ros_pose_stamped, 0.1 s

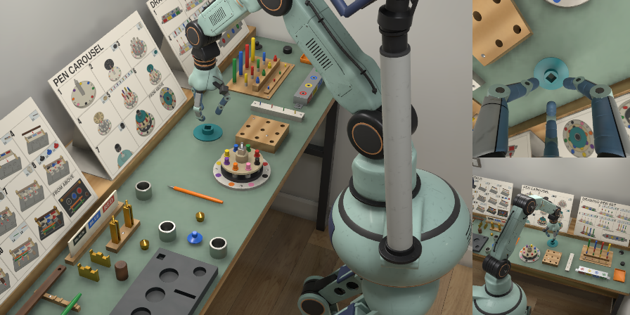R 458 -263 77, -1 0 -100, 94 34 -1, 45, tips 0 -31 146, 27 15 146, -27 16 147. Base. Camera -34 1311 1187, 20 -77 -61, -97 -25 0
pose: {position: {x: 0.4579, y: -0.2631, z: 0.0774}, orientation: {x: -0.574, y: -0.819, z: 0.003, w: 0.004}}
gripper: {position: 0.0455}
thumb: {thumb_x: 0.0000, thumb_y: -0.0308, thumb_z: 0.1462}
index: {index_x: 0.0265, index_y: 0.0151, index_z: 0.1462}
middle: {middle_x: -0.0266, middle_y: 0.0156, middle_z: 0.1466}
base: {forward: 0.0000, left: 0.0000, turn_left: 0.000}

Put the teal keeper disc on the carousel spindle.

pose: {position: {x: 0.4578, y: -0.2622, z: 0.0534}, orientation: {x: -0.574, y: -0.819, z: 0.003, w: -0.001}}
gripper: {position: 0.0456}
thumb: {thumb_x: 0.0000, thumb_y: -0.0309, thumb_z: 0.1462}
index: {index_x: 0.0266, index_y: 0.0152, index_z: 0.1462}
middle: {middle_x: -0.0268, middle_y: 0.0159, middle_z: 0.1467}
base: {forward: -0.0001, left: -0.0001, turn_left: 0.000}
